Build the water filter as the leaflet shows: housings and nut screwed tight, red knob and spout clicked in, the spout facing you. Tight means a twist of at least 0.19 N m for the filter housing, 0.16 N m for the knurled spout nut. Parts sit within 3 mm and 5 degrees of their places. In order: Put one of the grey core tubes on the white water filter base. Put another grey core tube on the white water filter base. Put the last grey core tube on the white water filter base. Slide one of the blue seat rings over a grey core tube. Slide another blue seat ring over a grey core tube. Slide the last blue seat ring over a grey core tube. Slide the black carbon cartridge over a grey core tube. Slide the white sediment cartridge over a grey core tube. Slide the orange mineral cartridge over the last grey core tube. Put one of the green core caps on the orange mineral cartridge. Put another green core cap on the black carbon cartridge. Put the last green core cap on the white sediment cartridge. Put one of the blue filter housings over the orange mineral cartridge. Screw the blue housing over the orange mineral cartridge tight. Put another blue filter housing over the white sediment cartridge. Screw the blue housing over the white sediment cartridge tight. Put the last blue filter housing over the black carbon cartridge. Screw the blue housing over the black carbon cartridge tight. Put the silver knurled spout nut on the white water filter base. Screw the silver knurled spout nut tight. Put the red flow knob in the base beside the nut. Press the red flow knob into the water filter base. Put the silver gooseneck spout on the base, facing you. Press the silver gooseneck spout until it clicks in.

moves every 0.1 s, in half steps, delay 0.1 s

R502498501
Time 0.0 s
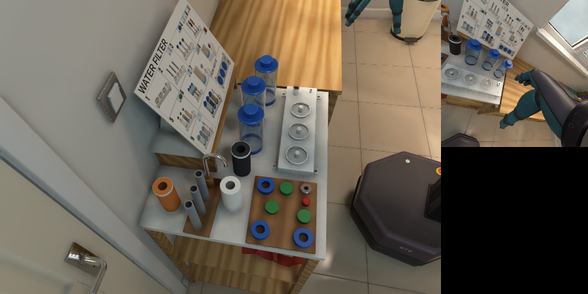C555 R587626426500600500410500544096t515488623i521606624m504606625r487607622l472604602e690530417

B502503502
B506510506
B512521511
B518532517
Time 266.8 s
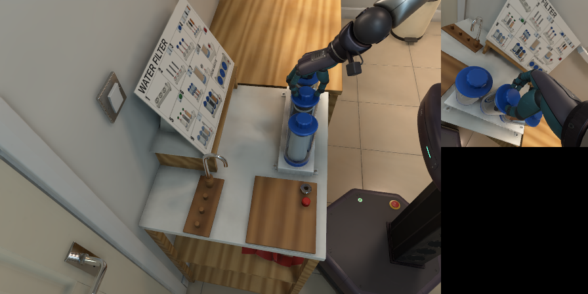C555 R546660405501600501402500520041t515519624i524574625m506575625r490540566l479539559e643561429

Rt500499500i500501500m500496500
Rt500504500i500498500m500499500
Rt501514497i499493498m500495498r500500498l500500499
R502500499500502500500t501516497r500500497l500500497
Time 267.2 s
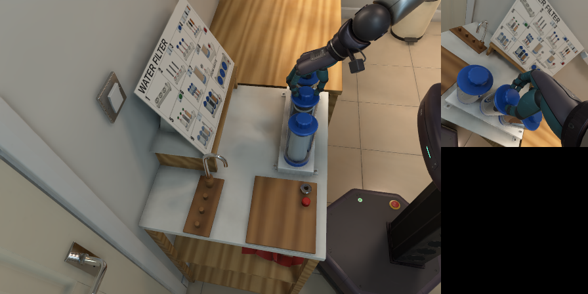C555 R546660405500600500401500516038t515520625i524573625m506573625r490540566l479539559e644561429

R502500499500514500500t501517496i499492498m500493498l501500497
R501500497500530500500t500517496i499492498m500493498r500500497
R501500497500556500500t501518496i499490498m500491498r500500497l501501498
R499500498500580500500l500500498e436492498
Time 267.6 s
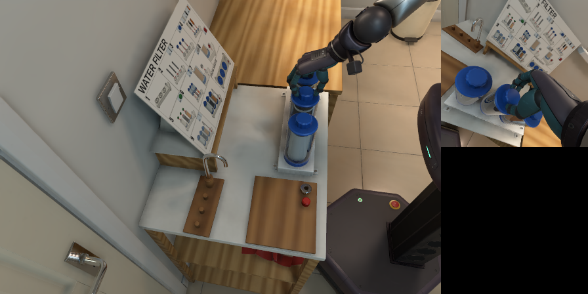C555 R546660405500600500403500526036t515522624i524572625m506573625r490540562l479539556e643561429

R500500500500602500500r500500497l500500498
R500500500500616500500t503519495l500500498e379486485
R500500500502622499500t503521495i498489498m499490497r500501497l500501498
R502500499502626499500t503524493i498488497m499489496l500501498e362500476
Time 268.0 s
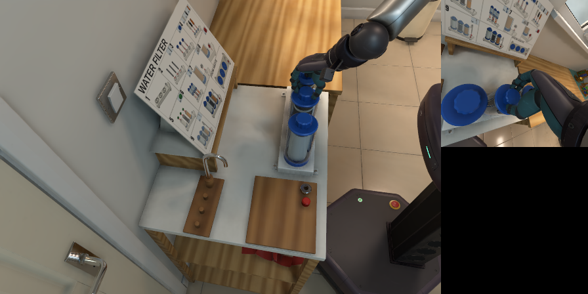C555 R546660405500600499434501575035t514522624i525571625m506572625r490540559l479540554e630559427

R502500499502626499500t504526492i498487497m500488496r500501498l500501498
R502500499502626499500t504526493r500501498
R502500499502626499500m500489497l500501499e397526482
R502500499499626498500
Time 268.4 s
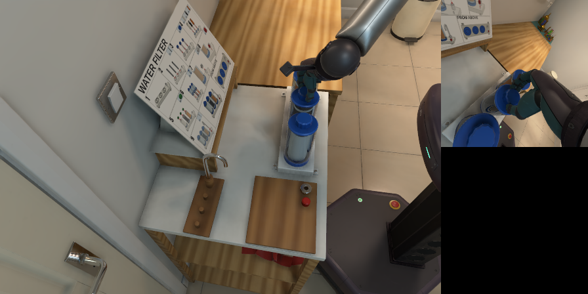C555 R546661405499600500501500600035t514522624i525571625m506572625r490541557l478541551e608559423

R502500499499626498500r499502499
R502500499499626498500e445536499
R502500499500626500500
R502500499500626500500
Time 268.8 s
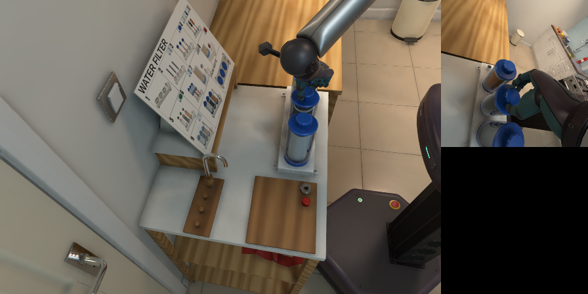C555 R546661405500600501569500573035t515522624i525571625m506572625r490543556l478542551e595564421

R502500499500626500500t504523494i498489498m500490497
R502500499500622500500t504525492i497487497m500488496e501524521
R502500499500612500500t504518495i498491498m500492497
R502500499500598500500t502513497i499493498m500494498
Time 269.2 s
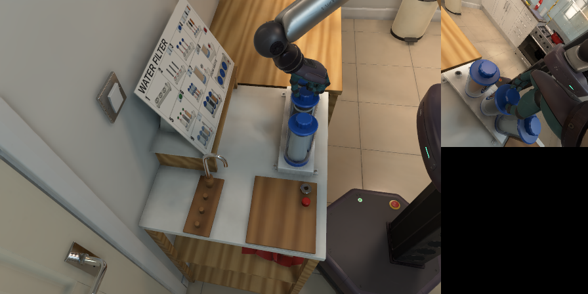C555 R546661405500600501600500508035t515522624i524571625m506572625r490543556l478542551e592569423

R502500499500574500500t500505500i500498500m500498500
R502500499500550500500t499499500i500501500m500501500
Rt500497500i500503500m500503500
R502500499499506503500t501496500i500505500m500505500
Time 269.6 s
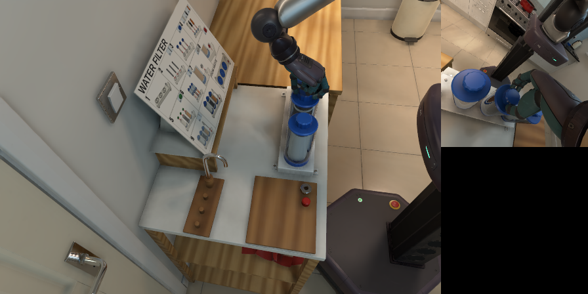C555 R546661405501600501594499466038t515520624i525572625m506573625r490543556l478542551e595570426

R502500499499488503500t501491500i500510500m500510500r500498504l500499504
R502498499500472500500t500493500i499508500m500507500l500499503
R502498499500448500500t500496500i499504500m500504500r500498507l501498506
R501498497500426500500r500500504l501499503
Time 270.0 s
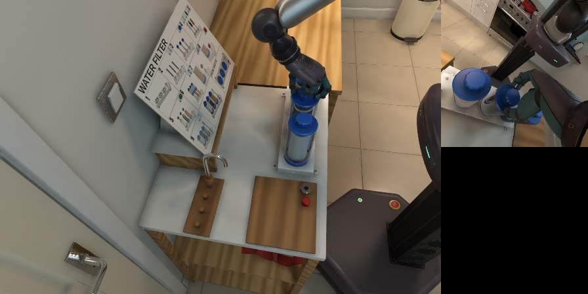C555 R546661405500600500596500473055t515512624i524582625m506582625r490541559l478541554e595570426

R501498497500402500500r500500504l500500503
R503498497500386500500l500500502e488488483
R502498499502378499500r500500502l501499502
R502498499500376500500r500500502l501499502
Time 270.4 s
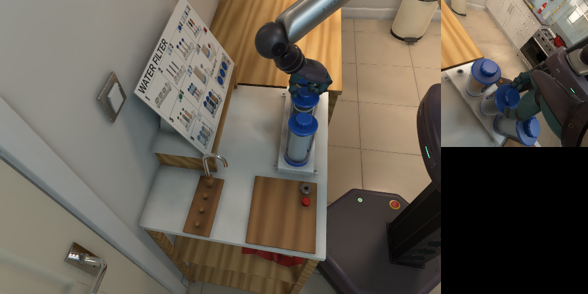C555 R546661405500600500595500530055t515512624i524581625m506582625r490541564l478540558e592569423

R502498499500376500500
R502500499500374500500r500499501e538472500
R502498499500374500500r500499501
R502498499500374500500
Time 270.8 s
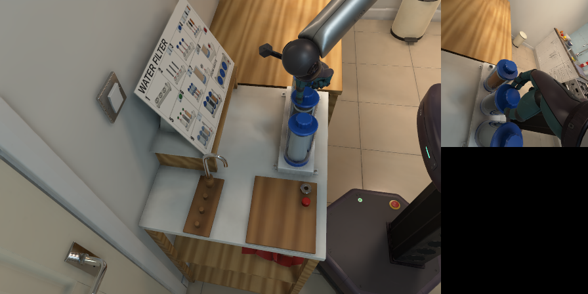C555 R546661405500600500550500587055t515512624i524581625m506582625r490541566l479539559e596564422

R502498499500376500500e585472514
R504500499500376500500
R504500499500374500500
R504498501501374502500e631494526
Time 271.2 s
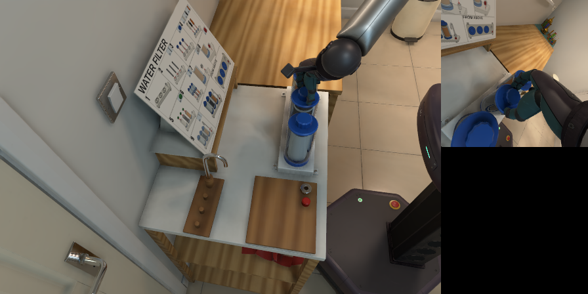C555 R546661405501600500478500598055t515512624i524581625m506582625r490540566l479539560e609560424

R502498499501374502500
R503498501499378503500t500505500i500495500m500495500e640518527
R503498501498388501500
R503498501498402501500t500505500i500495500m500495500e595516508
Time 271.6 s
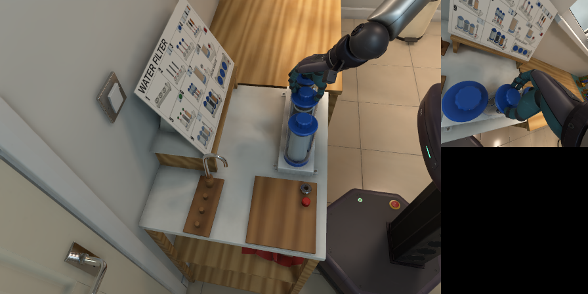C555 R546661405501600500418501557050t515514624i524579625m506580625r490540566l479539560e630559428

R501496502499426503500t500504500i500495500m500495500
R499498503499452503500t500504500i500495500m500495500
R498498501499474503500t500504500i500495500m500495500
Rt499504500i500499500m500501500
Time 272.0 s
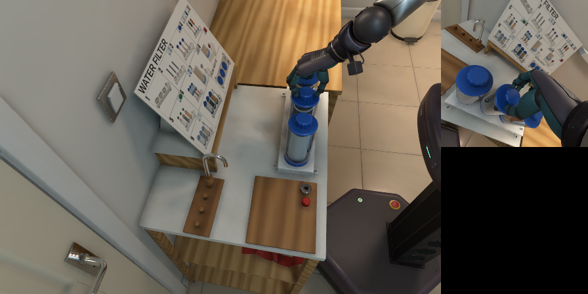C555 R546661405501600501402500518040t516519624i524574626m506574625r490540566l479539560e643561429

Rt499500500i500499500m501500500
Rt500510498i500495499m500496499r500500499l500500499
Rt501519496i499490498m500490498r500500497l501500497
R500500500500504500500t502526493i499487497m499487496
R502500499500514500500r500500497
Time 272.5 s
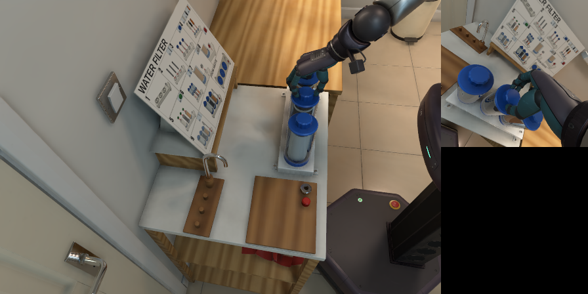C555 R546661405500600500401500515036t515521624i524572625m506573625r490540565l479539559e644561429

R502500499500530500500t502526493i498486497m499487496r500500497l501501497
R502500499500556500500e465496501
R500500500502580499500m500487496r500500497
R502500499502602499500r500501497l500500498e404490496
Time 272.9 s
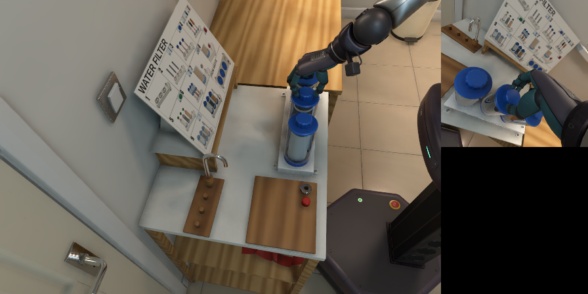C555 R546661405500600500405500530035t515522624i524571625m506572625r490540561l479540555e641561429

R501500502502616499500
R503500501501622502500r500501497l500500498
R503500501503626501500e363498474
R502500499502626499500
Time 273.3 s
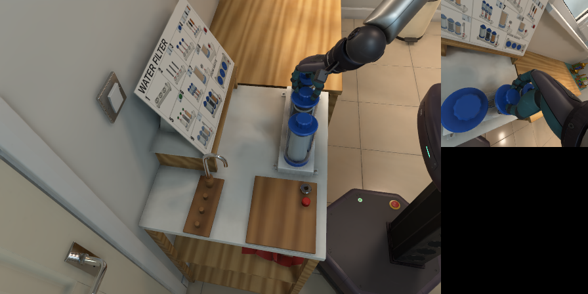C555 R546661405500600500441500581035t515521624i524571625m506572625r490541558l479540553e624558427

R502500499502626499500r500501499l500501499
R504500499500624500500e399528483
R504500499500624500500
R504500499500624500500r499501499l500501499
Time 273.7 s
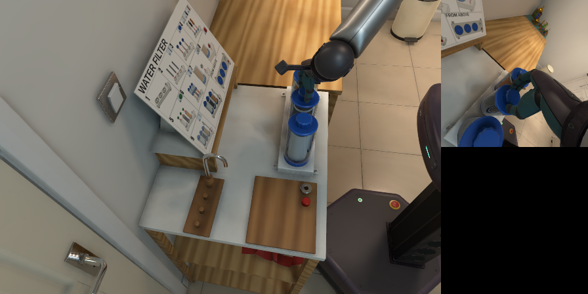C555 R546661405500600500511500599035t515522624i524571625m506572625r490542557l478541551e603561423

R504500499499626498500
R504500499500626500500e460536507
R504500499500624500500
R504500499500624500500
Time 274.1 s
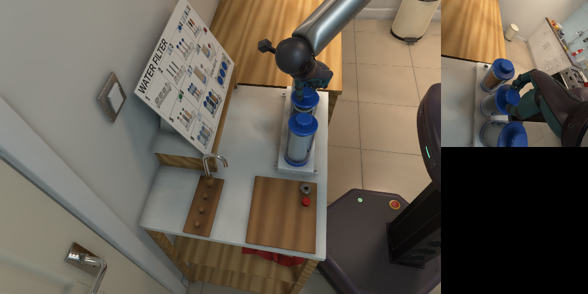C555 R546661405500600500575500566035t515522624i524571626m507572625r490542556l478541551e593566422

R504500499500622500500
R501500497500612500500
R501500497500598500500t502520495i499490498m499491497
R501500497498572501500t501507499i500497499m500497499
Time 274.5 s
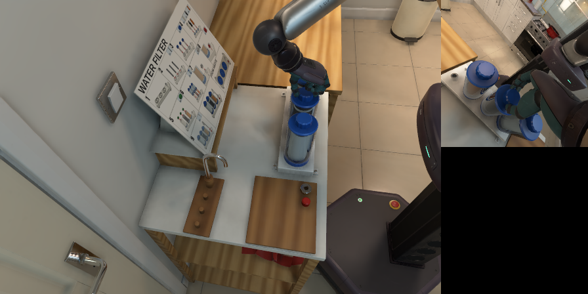C555 R546661405500600501600500500035t515521624i524571626m507572625r490542556l478542551e593570425

R501500497498550501500t500499500i500501500m500501500
Rt500497500i500503500m500503500
R502500499500508500500t500495500i499505500m500505500
R502500499500488500500t500491500i499511500m500510500r500500503l500499504
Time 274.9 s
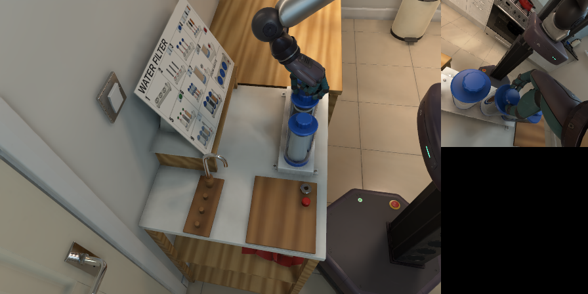C555 R546661405500600500594500465039t515519625i524572626m507574625r490542556l478542551e595570427

R502498499500472500500i500509500m500507500r500499504l500499503e491506499
R502498499500448500500t500496500i500505500r500498507l501498506
R502498499500426500500r500500504l501499503
R502500499500402500500t500501500i500499500r500500504
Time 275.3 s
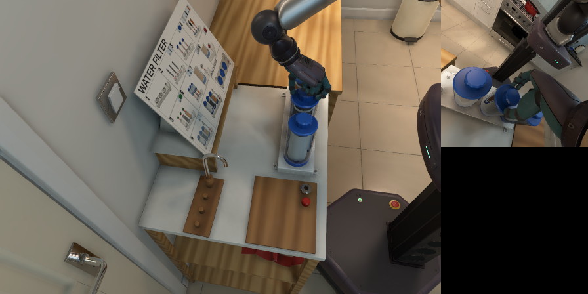C555 R546661405500600500597500478056t515511625i524582626m506582625r490541560l478540554e594571426

R501498497500386500500l500500502
R501498497500378500500r500500502
R502498499502376499500r500500502e510476486
R502498499500374500500l501500502
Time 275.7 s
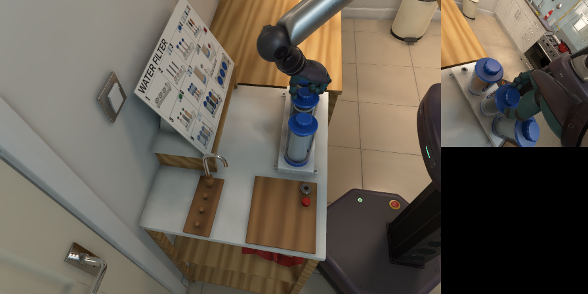C555 R546661405500600500592500539055t515512625i524581626m506582625r490541564l478539558e592568423

R502498499500374500500r500499501
R502498499500374500500e554468503
R504498499500376500500r500499501
R504498499500376500500
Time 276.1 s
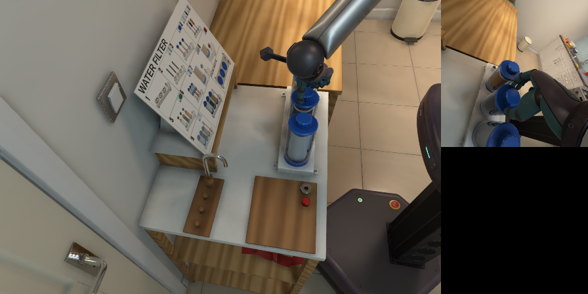C555 R546661405501600500541500591055t515512625i524581626m506582625r490541566l479539559e598563422

R502500499500376500500e599476520
R502500499501374502500
R502500499501374502500e630496531
R504498499500374500500
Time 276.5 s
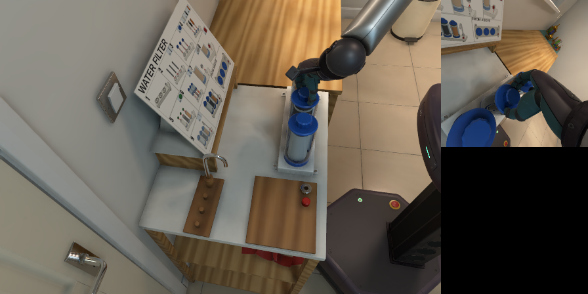C555 R546661405501600500469500595055t515512625i524581626m506582625r490540566l479539560e613559425

R504498499498376501500t500505500i500495500m500495500e639516525
R503498501498388501500
R503498501499402503500i500495500m500495500e595516508
R499496503499428503500t500504500i500494500m500495500
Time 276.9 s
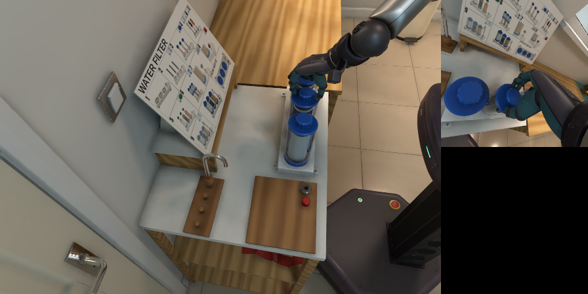C555 R546661405502600500413501550048t515515625i524578626m506578625r490540566l479539560e635560429

R499498503499452503500t500504500i500494500m500495500
R499498503499474503500t500504500i500494500m500495500
Rt500504500i500499500m500495500
Rt500504499i500496499m500498499
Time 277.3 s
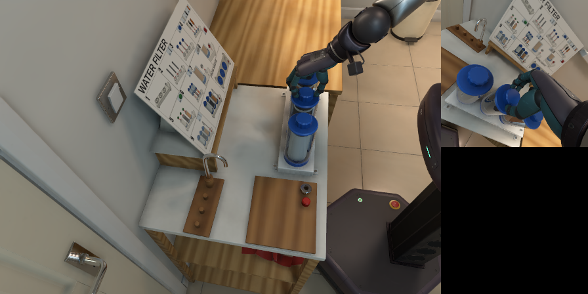C555 R546661405500600501401500517039t515519625i524573626m506573625r490540566l479539560e643561429

Rt500514497i499492498m500495498r500500498l500500498
Rt501523494i499487497m500491496r500500497
R502498499500502500500t501518496i499490498m500492498l501500497
R501498497500514500500t501518496i499489498m500492498r500500497
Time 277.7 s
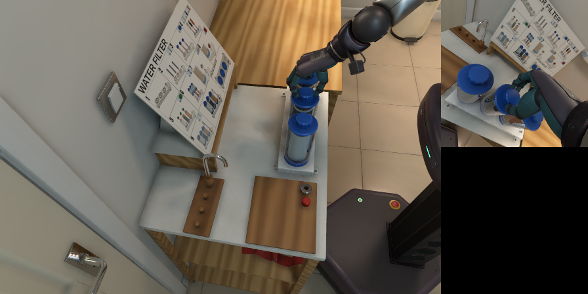C555 R546661405500600500401500516036t515521624i524572625m506572625r490540564l478539558e644561429

R501500497500530500500r500500497l501501497
R501500497500556500500e463500504
R502500499500580500500r500500497l500500498
R502500499500602500500t503520495i498488497m499490497r500501497l500500498e404492496
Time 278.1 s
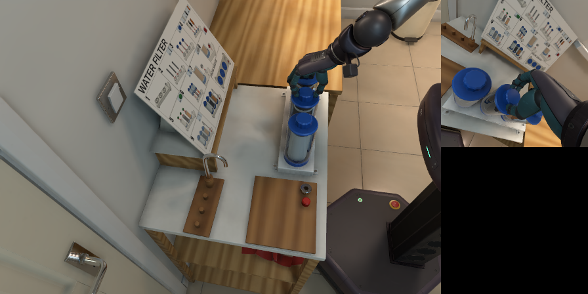C555 R546661405500600500406500535036t514521624i525571626m507572625r490540561l479540555e641561429

R500500500500616500500t504523494i498487497m499489497l500500498
R500500500502624499500t504525493i498485496m499488496r500501497l500501498e360492479
R502498499502626499500l500501498
R502498499502626499500t504526493r500501498
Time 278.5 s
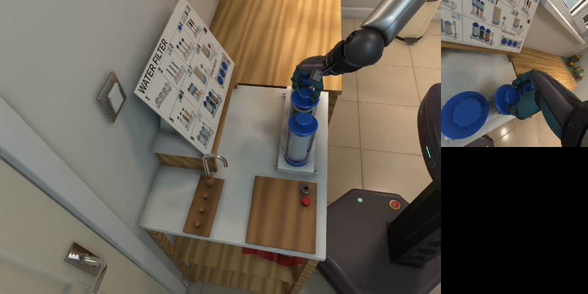C555 R546661405500600500449500586035t514521624i524571625m506571625r490541558l478541552e623559427

R502498499502626499500l500501499e383520478
R502500499501626497500
R502500499499626498500r500502499
R502500499499626498500
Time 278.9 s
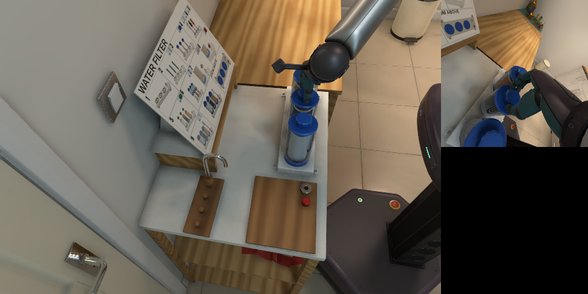C555 R546661405500600500520500598035t514521624i525571625m506571625r490542556l478542551e603562423

R502500499500626500500e447536499
R502500499500626500500
R502500499500624500500
R502498499500624500500
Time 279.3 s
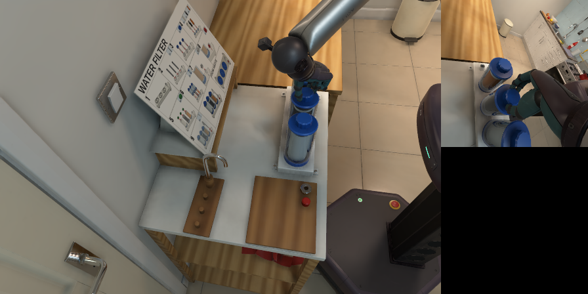C555 R546662405500600500581500559035t515521624i525571625m506571625r490543556l478542551e593567423

R502498499500622500500
R502498499500614500500t504523494i498488497m500491497e512520523
R502500499500598500500t503514497i498492498m500494498
R502498499500574500500t501505499i499497499m500498499
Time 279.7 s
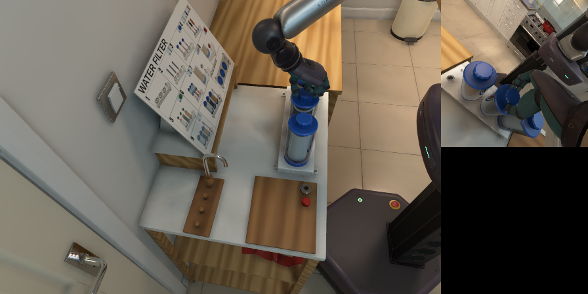C555 R546662405500600501600500492035t515521624i524571625m506571625r490543556l478542551e593570425

R502498499500550500500t500499500i500501500m500501500
Rt500497500i501503500m500503500
R502498499498506501500t500495500i501505500m500505500
R502500499500488500500t500492500i500510500m500510500r500498504l501498502
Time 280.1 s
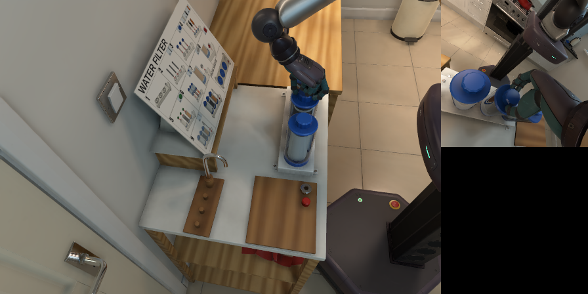C555 R546661405501600501593500464041t515518624i525573625m506573625r490543556l478542551e595571427

R502500499500472500500i499508500m500507500l500499503
R502500499500448500500t500497500i499504500r500498507l501498506
R501498497500426500500r500500504
R501498497500402500500r500500503l500499502
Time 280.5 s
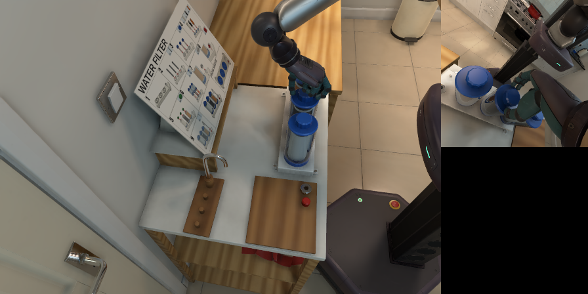C555 R546662405500600500599500483055t514512624i524582625m506581625r490541561l479540556e594571427

R501498497500386500500r500500502l500500502
R502498499500378500500e497482486
R502498499500376500500r500500502
R502498499500376500500l500500502
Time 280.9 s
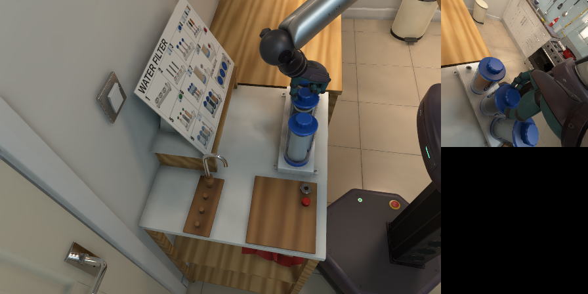C555 R546662405500600500588500547054t515512624i524581625m506581625r490541564l478539558e592569423

R502498499500374500500r500500502
R502500499500374500500r500499501e552470504
R502498499500374500500
R502498499500376500500
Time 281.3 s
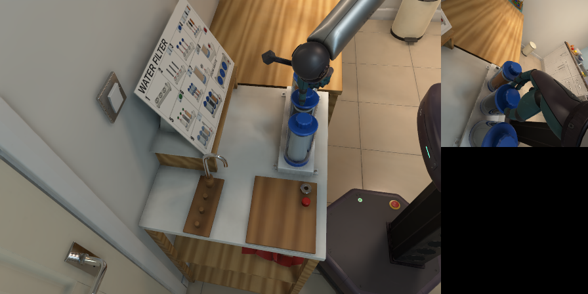C555 R546662405500600500533500595054t515512624i524581625m506581625r490540566l478539560e598564423

R502498499500376500500e601476519
R504498499500374500500
R504500499500374500500e632496528
R504498501501374502500
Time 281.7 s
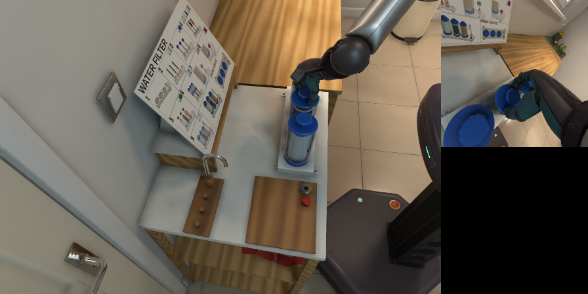C555 R546662405501600500460501592054t515512624i524581625m506581625r490540566l478539560e613560426

R502500499499378503500t500505500i500495500m500495500e639516525
R503498501499388503500
R503498501499402503500t500505500i500495500e592512505
R501496502499428503500t500504500i500495500m500496500
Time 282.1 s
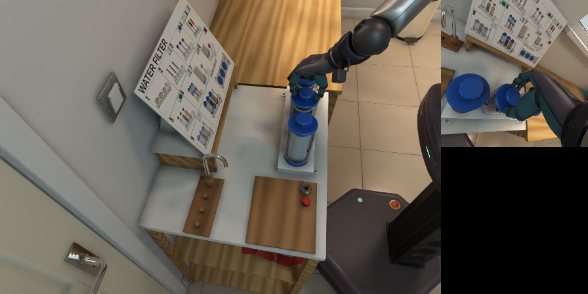C555 R546662405501600501410501543046t515516624i524577626m506577625r490540566l478539560e635561429

R499498503499452503500t500504500i500495500m500496500
R498498501499474503500t500504500i500495500m500496500
Rt500504500i499500500m500501500
Rt500499500i500499500m500501500
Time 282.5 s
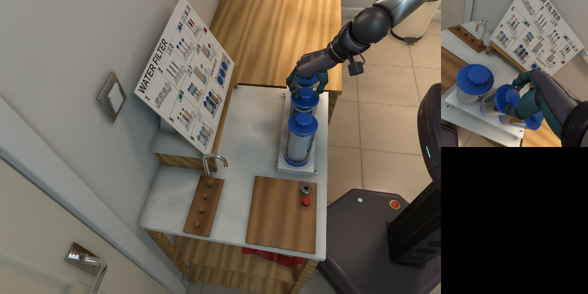C555 R546662405500600501401500516039t515519624i524573626m506573625r490540566l478539560e643561429

Rt501509498i499494499m500496499r500500499l501500499
Rt501518496i499489498m500490498r500500497l501500497
R500500500500502500500t502526493i499486496m500487496
R502500499499514498500t503530491i498484496m500486496r500500497
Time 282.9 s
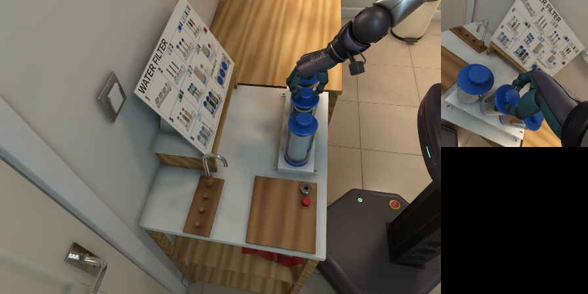C555 R546662405500600500401500516036t515521624i524572626m506572625r491540564l479539558e643561429

R502500499499530498500t503532489i498484495m499486495r500500497l500500498e485504505
R502500499500556500500t504534488i497482495m499484494l501500498
R502500499500580500500t504534488r500500497l501501498e439500506
R500500500502604499500t504535488i497481495m500483495r500500497l500501498
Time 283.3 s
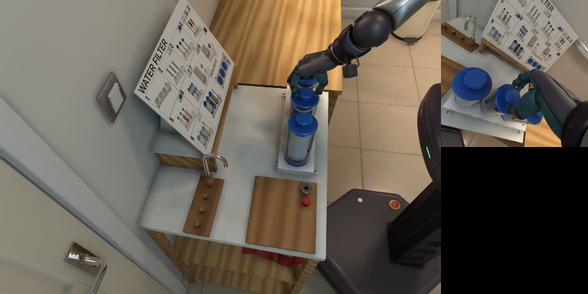C555 R546662405500600500406500535034t515523624i524571625m506572625r491540561l479539555e641561429

R500500500502620499500t504537486i498479494m500482494l500500498e371488486
R500500500502630499500t505541483i497477493m500480493r499501498l500500498
R502500499502632499500t505544481i497476493m500479492r499501498l500501498e359504475
R502500499502632499500l500501498
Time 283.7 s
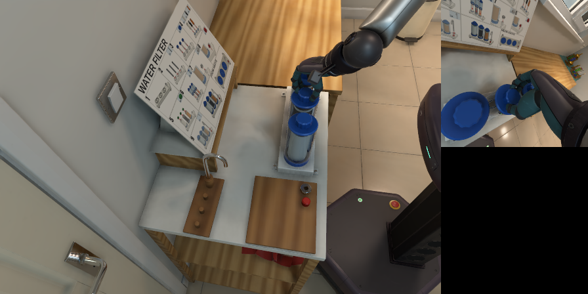C555 R546662405500600500451500587034t515522624i524571625m506571625r490540558l479540553e622560428

R502500499502632499500r500501499
R502500499500634500500e398530483
R504500499500632500500
R504500499500620500500t507544480m499479491r500502499l500501499
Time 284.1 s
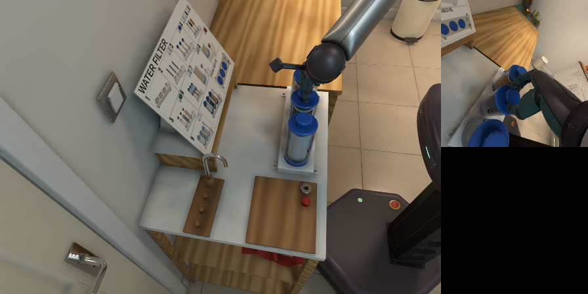C555 R546662405499600500526500596034t513522624i524570626m506571625r490541557l479541551e602562423

R504500499499606498500
R504500499499588498500e472528505
R504500499500572500500
R504500499500562500500
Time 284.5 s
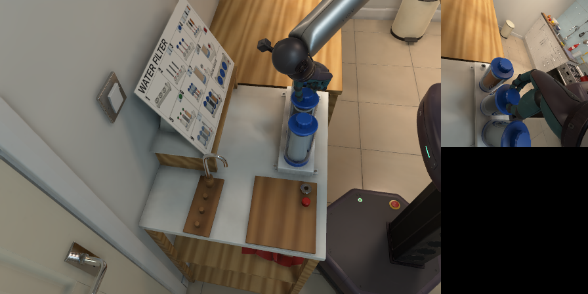C555 R546662405500600500577499564034t514523624i525571626m506571625r490543556l478542551e593567423

R504500499500558500500
R504500499500558500500
R504500499500560500500
R503500497498560501500t509544481i496476492
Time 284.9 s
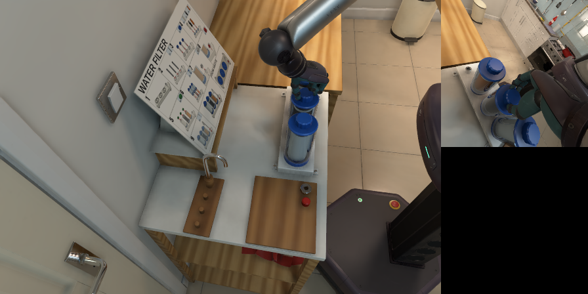C555 R546662405500600501594499533033t512523624i525570626m506572625r490543556l478542551e592569424

R503500497498558501500
R503500497498546501500
R503500495500534500500t513544480i496477492m499478491
R503500495500524500500
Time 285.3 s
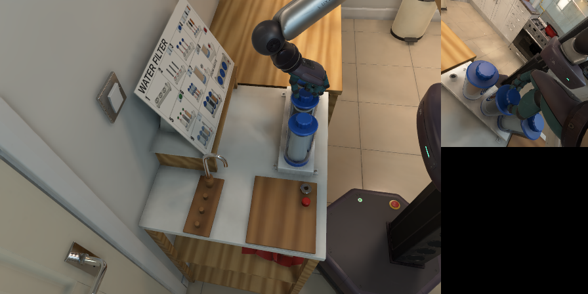C555 R546662406501600501600499503033t510523624i525570626m507572625r490543556l478542551e592571425

R503500495499522503500e505508509
R501498497500496500500t516544480
hold
Rt519544480
